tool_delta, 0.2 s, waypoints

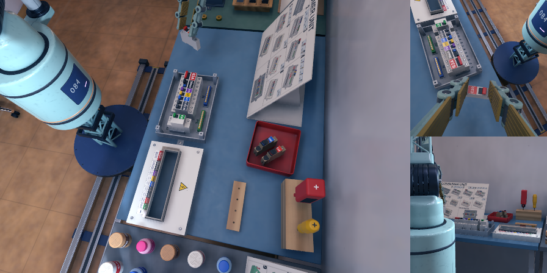R -120 598 692, -32 88 -34, -74 -1 67, 44. Camera 794, -9 91 41, 100 10 0

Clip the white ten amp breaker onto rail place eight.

R540470521507501490491
